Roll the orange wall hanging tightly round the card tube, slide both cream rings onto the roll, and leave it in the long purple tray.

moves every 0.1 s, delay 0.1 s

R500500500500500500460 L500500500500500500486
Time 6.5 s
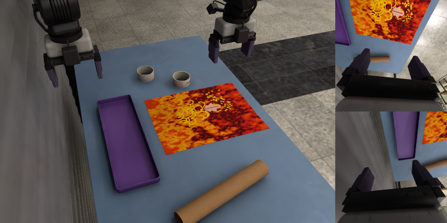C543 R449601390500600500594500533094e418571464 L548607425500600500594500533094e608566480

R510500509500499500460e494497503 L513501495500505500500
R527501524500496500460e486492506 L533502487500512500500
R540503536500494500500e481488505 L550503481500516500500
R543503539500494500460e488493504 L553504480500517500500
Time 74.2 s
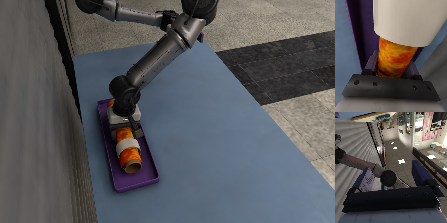C543 R525628486542499409591500542092e428603524 L467672406487599496406487468054e527579448

hold
hold
hold
hold
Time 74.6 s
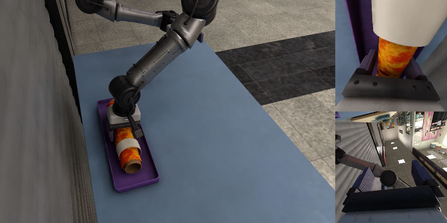C543 R525628486542499409591500542092e428603524 L467672406487599496406487468070e527579448

L500496500
L502485500
L504476500e537498473
L507471501500501500515e538494472
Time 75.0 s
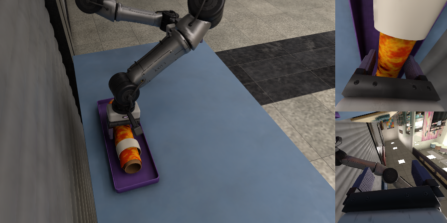C543 R525628486542500409591500542092e428603524 L467668407487599496406487468070e531579445

L510466503
L515462505
L522462506
L527464507
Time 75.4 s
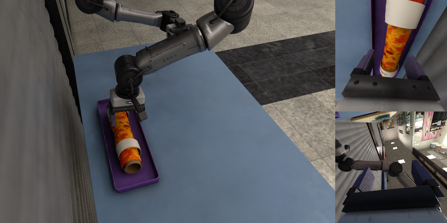C543 R525628486542499409591500542092e428603524 L473652408487599496406486469085e552575431

L529465508
L527468508
L516481505
L506493502
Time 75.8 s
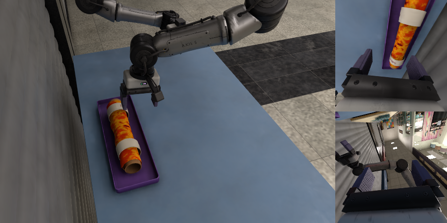C543 R525628486542499409591500542092e428603524 L483640411487599496406486469085e565572426

hold
hold
hold
hold
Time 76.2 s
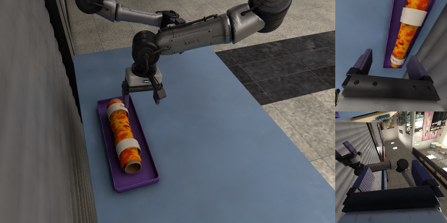C543 R525628486542499409591500542092e428603524 L484639411487599496406487469085e567571426

hold
hold
hold
hold
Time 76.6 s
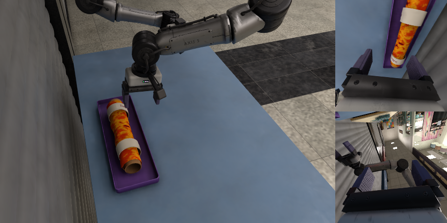C543 R525628486542499409591500542092e428603524 L484639411487599497406487469085e567571426

hold
hold
hold
hold
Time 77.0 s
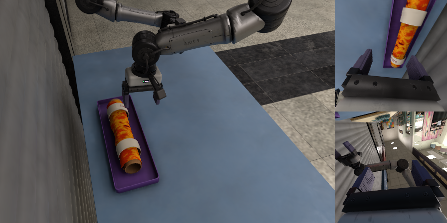C543 R525628486542499409591500542092e428603524 L484639411487599497406487469085e567571426

done
